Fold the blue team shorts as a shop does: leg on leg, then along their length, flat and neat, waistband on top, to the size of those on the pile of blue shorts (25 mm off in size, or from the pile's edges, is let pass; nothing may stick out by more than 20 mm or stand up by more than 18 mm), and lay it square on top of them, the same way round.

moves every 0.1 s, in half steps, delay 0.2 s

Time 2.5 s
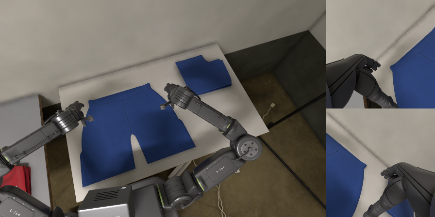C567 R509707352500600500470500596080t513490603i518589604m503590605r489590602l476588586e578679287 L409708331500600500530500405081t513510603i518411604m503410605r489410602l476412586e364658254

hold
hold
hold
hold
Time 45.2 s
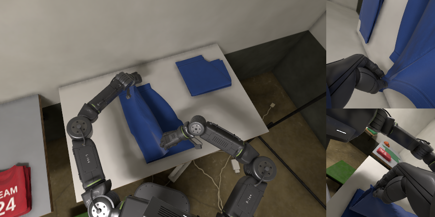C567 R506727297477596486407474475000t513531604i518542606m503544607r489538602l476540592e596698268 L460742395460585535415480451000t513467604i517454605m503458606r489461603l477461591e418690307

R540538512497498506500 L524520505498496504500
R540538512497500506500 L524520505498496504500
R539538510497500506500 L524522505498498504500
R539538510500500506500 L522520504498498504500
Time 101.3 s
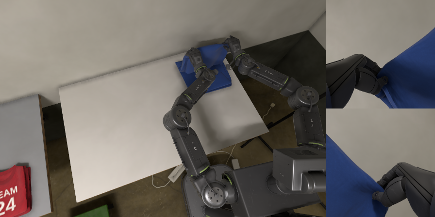C567 R589714442475564572479423561002t513526604i518541605m503541607r489539603l476572593e661698345 L542715425475565572521576439000t520461600i518446606m508450606r489457603l477456592e516687317

R490498525507500502500e457516504 L490498525507500502500
R490498522507500502500e457514504 L493498522507500502500
R493498519507502502500 L492500521
R493498517 L493498517504500502500
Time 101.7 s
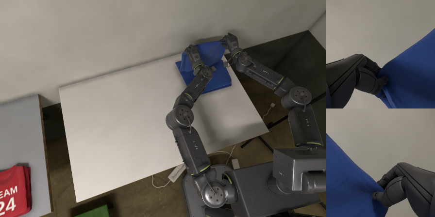C567 R587714447474561574479421558002t513526604i518541605m503541607r489539603l476572593e655700346 L540715430474562574520579442000t520461600i518446606m508450606r489457603l477456592e519690319

R494498514504500502500 L494498514504500502500
R497498511 L494498511504500502500
R497500508504500502500 L497498508504500502500
R498498504 L498498507
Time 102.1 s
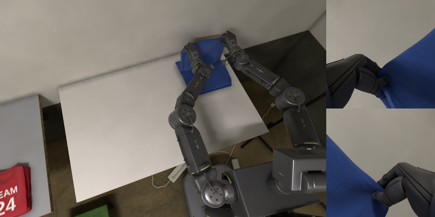C567 R585714452474559576480419556002t513526604i518541605m503541607r489539603l476572593e648702346 L539715434474560576519580444000t520461600i518446606m508450606r489457603l477456592e522692320

R499498501 L498496504503500500500
hold
hold
hold
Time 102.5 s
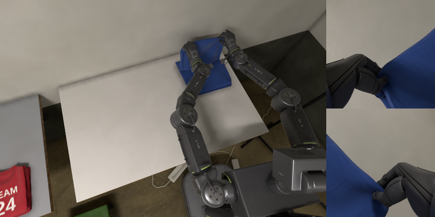C567 R585714454473558577481418554002t513526604i518541605m503541607r489539603l476572593e645704346 L538715436473558577518581445000t520461600i518446606m508450606r489457603l477456592e523694321

hold
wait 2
R502496493
hold
hold
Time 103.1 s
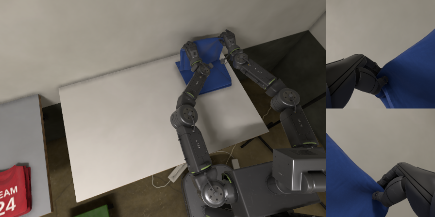C567 R585714454473558577481418554002t513526604i518541605m503541607r489539603l476572593e645704346 L538715436473558577518582445000t520461600i518446606m508450606r489457603l477456592e524694321

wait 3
R500494497
R500492497 L500494497
R499488499501500501500 L499490499503498500500
R500486500 L499484501
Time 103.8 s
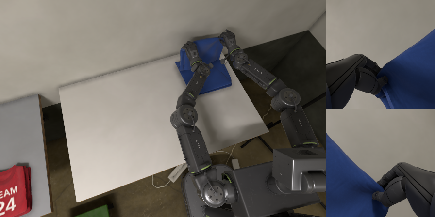C567 R585714453473558577481418554002t513526604i518541605m503541607r489539603l476572593e645704346 L538715436473558577518582445000t520461600i518446606m508450606r489457603l477456592e524694321

R499480501504500502500 L499480501504500502500
R499476501 L500476503506500500500
R500470503506500500500 L498472504507500502500
R498468504506500503500 L498468504507500502500
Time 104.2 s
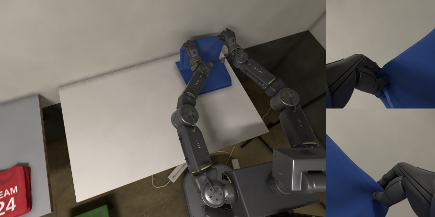C567 R584712455473556578481417553002t513526604i518541605m503541607r489539603l476572593e643703346 L538713437473557578518582446000t520461600i518446606m508450606r489457603l477456592e524693321

R500466503506500503500 L497466503507500502500e515488502
R500466500506500503500 L497466503507500502500e515490502
R500466497 L499466501
R499466496506500500500 L500466500504500502500
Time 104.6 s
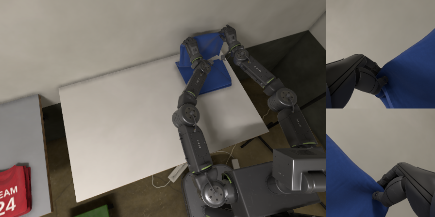C567 R584707456472554579482416551002t513526604i518541605m503541607r489539603l476572593e640702345 L537708438472554580518584449000t520461600i518446606m508450606r489457603l477456592e526692321

R500466497506502500500 L499466499504500502500
R500466497506502503500 L499466499507500502500
R500466497506500503500 L499468499
R500468494 L499470499
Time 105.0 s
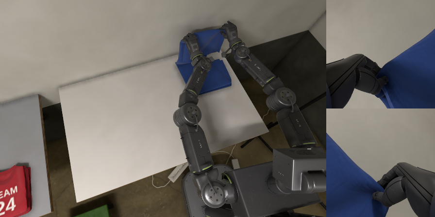C567 R584702457472552581483414549002t513526604i518541605m503541607r489539603l476572593e637700345 L537702439472552581517586451000t520461600i518446606m508450606r489457603l477456592e527690321

R502474493 L500474497504500502500
R500478492503500500500 L500478497
R503484492 L502484496
R503488492
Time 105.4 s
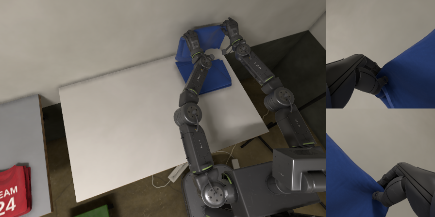C567 R583696458471550582484413547002t513526604i518541605m503541607r489539603l476572593e634699344 L537697440471549582516587453000t520461600i518446606m508450606r489457603l477456592e527689321

L500494494
hold
L499496496
hold
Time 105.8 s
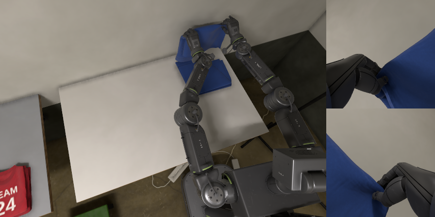C567 R583695458471549582484413546002t513526604i518541605m503541607r489539603l476572593e633698344 L537696440471549583516587454000t520461600i518446606m508450606r489457603l477456592e527688321

hold
hold
hold
hold
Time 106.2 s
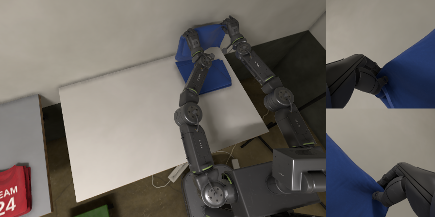C567 R583695458471549582484413546002t513526604i518541605m503541607r489539603l476572593e633698344 L537695440471548583516587454000t520461600i518446606m508450606r489457603l477456592e527688321

B505500500
B514499500
B519499500
B516499500
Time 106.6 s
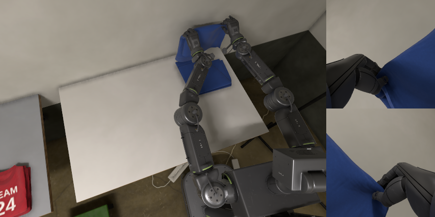C567 R583694458471549582484413546002t513526604i518541605m503541607r489539603l476572593e633698345 L537695440471548583516588454000t520461600i518446606m508450606r489457603l477456592e527688322

hold
hold
hold
hold
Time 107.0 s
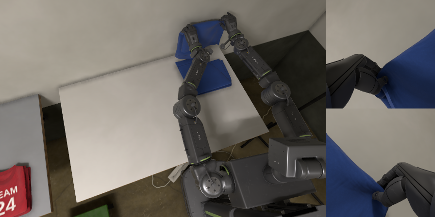C567 R582696467471549582484413547002t513526604i518541605m503541607r489539603l476572593e632698351 L535697449471549582516587454000t520461600i518446606m508450606r489457603l477456592e526688328

hold
hold
hold
hold
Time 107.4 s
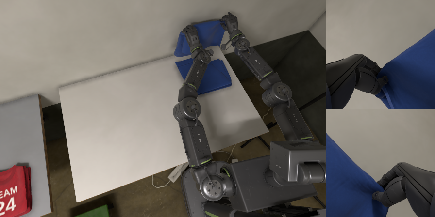C567 R582694464471549582484413546002t513526604i518541605m503541607r489539603l476572593e633698350 L536695446471548583516588454000t520461600i518446606m508450606r489457603l477456592e526688328

hold
hold
hold
hold
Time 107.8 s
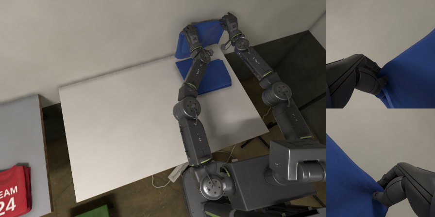C567 R582694464471549582484413546002t513526604i518541605m503541607r489539603l476572593e633698351 L536695446471548583516587454000t520461600i518446606m508450606r489457603l477456592e526688328

hold
hold
hold
R502498490 L500498494
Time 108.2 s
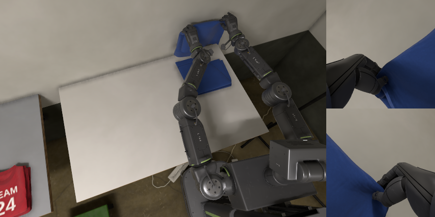C567 R582695465471549582484413546002t513526604i518541605m503541607r489539603l476572593e633698351 L536696447471548583516587454000t520461600i518446606m508450606r489457603l477456592e526688328

R501500489 L499500493
R501502486 L499502490500500500500
R501504483499500499500 L498504489499500499500
R501506480497500500500 L499508487
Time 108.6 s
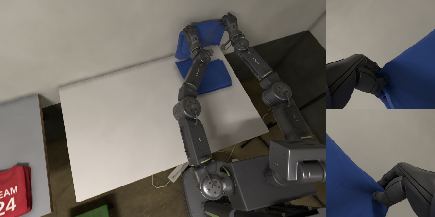C567 R582695464471549582484413546002t513526604i518541605m503541607r489539603l476572593e633698351 L536696446471548583516587454000t520461600i518446606m508450606r489457603l477456592e526688328

R501510477497500500500 L498510483496500498500
R501512475496500498500 L501512480496500498500
R504514475494500497500 L502512479494500497500
R506512473493500498500 L505512476493500498500
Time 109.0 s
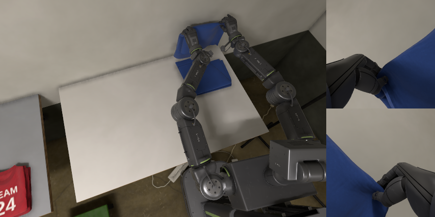C567 R582696462472550582484413547002t513526604i518541605m503541607r489539603l476572593e639698352 L535698445472550582516587453000t520461600i518446606m508450606r489457603l477456592e524688327

R508510474493500498500 L507510475492500497500
R510508472493500498500 L509510471492500497500
R510508472492500497500 L509510471493500498500
R510510472492500497500 L509508471493500498500
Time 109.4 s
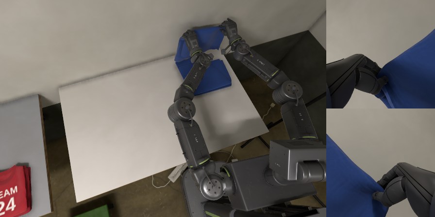C567 R583699458472553580483415551002t513526604i518541605m503541607r489539603l476572593e646698352 L536700441472554580517584449000t520461600i518446606m508450606r489457603l477456592e520687325

R509508471492500497500 L508506474494500497500
R509508471 L508506474494500497500e492490494
R509506471496500498500 L510506472496500498500
R510506472496500498500 L509506471496500498500
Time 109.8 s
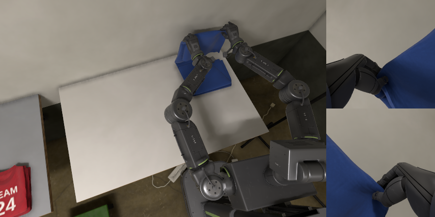C567 R584702454474558577481418555002t513526604i518541605m503541607r489539603l476572593e653696352 L538702436473558577519582445000t520461600i518446606m508450606r489457603l477456592e516685324

R510504472494500497500 L509504471496500498500
R510506472493500498500e523490495 L507504472496500498500
R509508471e519486497 L507506472494500497500
R510510472494500500500e520490495 L507510472493500498500
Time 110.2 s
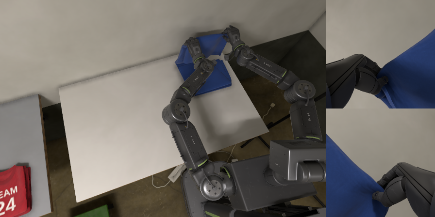C567 R586703448475561575480420557002t513526604i518541605m503541607r489539603l476572593e660695352 L540704431474560575520580443000t520461600i518446606m508450606r489457603l477456592e513683322

R508510474494500497500e517494495 L508512474493500498500
R508510474493498498500 L508510474493500498500
R508512474493500498500 L507510475
R507512475493500498500 L507510475494500497500
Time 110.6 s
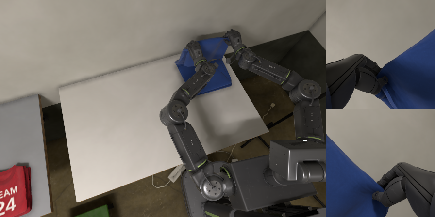C567 R588705444475563574480422560002t513526604i518541605m503541607r489539603l476572593e663693351 L541706427475563573520577440000t520461600i518446606m508450606r489457603l477456592e512682321

R507512475494500497500 L508512476494500497500
R508514476494500497500 L508514476494500497500
R508514476494500497500 L507516478496500498500e499494499
R507516478493500498500 L507516478496500498500e499494499
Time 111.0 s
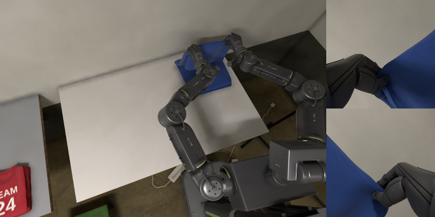C567 R589708440476566571479425563002t513526604i518541605m503541607r489539603l476572593e666693350 L542708423476566571522575437000t520461600i518446606m508450606r489457603l477456592e510682319

R505516479 L507514478496500498500e497500500
R507516481496500498500 L505516479496498498500
R507512483 L504514483496498498500
R504510486496500498500 L504512486
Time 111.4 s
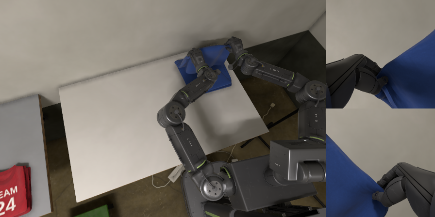C567 R590711436476569569478428565002t513526604i518541605m503541607r489539603l476572593e669693349 L544712420477569569522573435000t520461600i518447606m508450606r489457603l477456592e509682319

R503508489 L503508489497500500500
R502506490 L502504490
L502502493
hold
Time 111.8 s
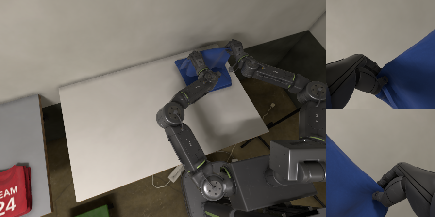C567 R591714434477570567477429567002t513526604i518541605m503541607r489539603l476572593e671693349 L544714417476570567523571434000t520461600i518447606m508450606r489457603l477456592e508682319

hold
hold
R500498497
hold
hold
R499500499
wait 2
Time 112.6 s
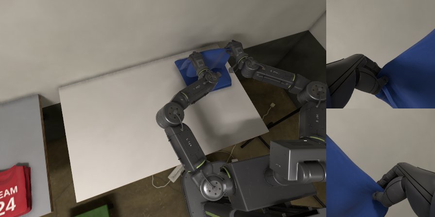C567 R591714434477571567477429567002t513526604i518541605m503541607r489539603l476572593e671694349 L544715417476571567523571433000t520461600i518447606m508450606r489457603l477456592e508683319

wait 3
R501496499 L499498499
R500496500 L499498501
R498496504 L498498504
R495498507503500500500 L495498507503500500500
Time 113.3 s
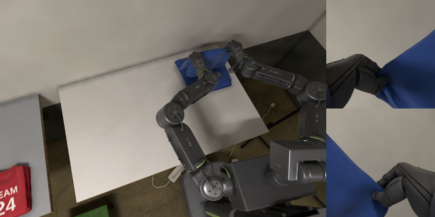C567 R591714434477571567477429567002t513526604i518541605m503541607r489539603l476572593e671694349 L544715417476571567523571433000t520461600i518447606m508450606r489457603l477456592e508683319

R494498514 L494498511
R492498518504500502500 L492498515503500500500
R492496521 L492498521506500500500
R492496524504500502500 L490498525
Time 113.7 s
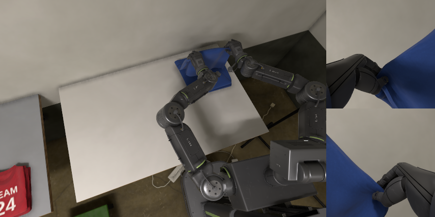C567 R591714436477570568477429566002t513526604i518541605m503541607r489539603l476572593e670694349 L544715419476570567523571434000t520461600i518447606m508450606r489457603l477456592e508683319

R490496528506500500500 L490498525506500500500
R490498528507500502500 L489496526506500500500
R489500529 L489498529507500502500e519510512
R490500531506500503500 L490500531
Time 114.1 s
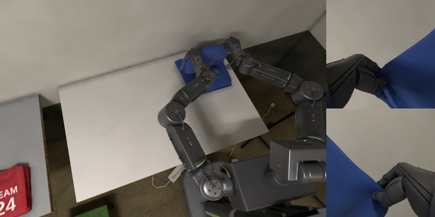C567 R589714442476568570478427564002t513526604i518541605m503541607r489539603l476572593e664696351 L542715424476568569523573436000t520461600i518447606m508450606r489457603l477456592e510686321

R490502531506500503500 L490502531506500503500
R490504528 L489504526
R491504519 L492504521504500502500
R495506512503500500500 L494504511
